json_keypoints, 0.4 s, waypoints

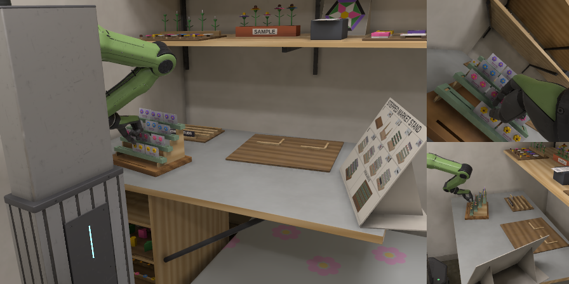R 154 -516 106, -10 -41 -91, 0 -91 41, 0, tips 20 37 125, 21 60 127, 6 34 78, -10 33 67. Base. Camera -923 583 559, 53 -80 -30, -84 -54 -3
{"arm": {"points": [165.5, -467.5, 215.1, 153.5, -507.2, 102.1, 153.5, -525.4, 110.2], "thumb": [20.2, 36.8, 124.9], "index": [21.3, 60.4, 126.5], "middle": [5.6, 33.7, 78.2], "ring": [-9.7, 32.9, 66.8]}, "base": [0.0, 0.0, 0.000]}

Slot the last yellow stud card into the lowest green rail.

{"arm": {"points": [165.7, -464.4, 314.7, 153.4, -505.2, 202.1, 153.5, -523.4, 210.4], "thumb": [20.6, 36.3, 124.8], "index": [21.3, 60.6, 126.5], "ring": [-9.8, 33.1, 66.5]}, "base": [-0.1, 0.0, 0.000]}
